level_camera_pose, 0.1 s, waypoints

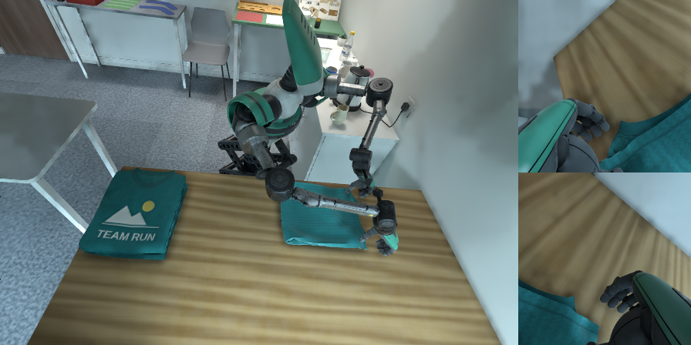R 499 784 362, -22 98 2, 97 22 -10, 55, tips 15 12 125, 21 82 125, 4 82 126, -13 82 122, -27 84 109. L 501 791 586, -19 98 0, -98 -19 2, 52, tips 15 -13 124, 21 -80 125, 4 -80 125, -13 -81 122, -28 -83 109. Base. Camera 829, 8 76 64, 99 -10 0
R625696341478598502597522490055t500500500i500500500m500500500r500500500l500500500 L625698397481598500402481502052t500500500i500500500m500500500r500500500l500500500 B500500500

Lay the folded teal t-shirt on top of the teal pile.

R620695341481598502598519491057t500499500i500501500m500501500r500502500l500502500 L624698397485599500401485502051i500500501m500499500
